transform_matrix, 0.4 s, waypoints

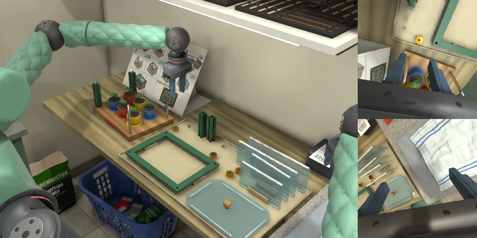R 679 -559 308, 31 14 -94, -27 -94 -23, 110. L 789 180 186, -1 0 -100, -99 -13 1, 41. Base. Camera -43 -835 920, 53 64 -55, 77 -64 0
right matrix: 0.911 -0.267 0.314 0.679 -0.324 -0.935 0.144 -0.559 0.255 -0.233 -0.938 0.308; gripper: 0.110
left matrix: 0.126 -0.992 -0.009 0.789 -0.992 -0.126 0.001 0.180 -0.002 0.009 -1.000 0.186; gripper: 0.041
base: 0.000 0.000 0.000

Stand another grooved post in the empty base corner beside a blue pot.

right matrix: 0.911 -0.267 0.314 0.679 -0.324 -0.935 0.144 -0.559 0.255 -0.233 -0.938 0.307
left matrix: -0.166 -0.986 0.003 0.835 -0.986 0.166 -0.001 0.085 0.001 -0.003 -1.000 0.148
base: 0.000 0.000 0.001
